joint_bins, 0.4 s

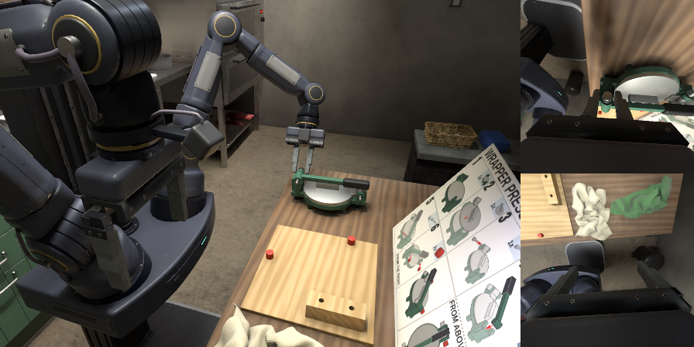R joints 2 -8 7 92 -19 97 3, 326 -300 297, 0 0 -100, 0 -100 0, 110. L joints 57 19 31 103 5 66 64, 381 314 75, 3 -57 -82, 100 5 0, 27. Torso joints 455. Base. Camera 544 -548 562, -28 82 -50, 95 31 -1

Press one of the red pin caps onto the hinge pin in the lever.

122 127 139 134 126 124 153 162 130 124 128 121 130 139 127 62 128 128 128 128
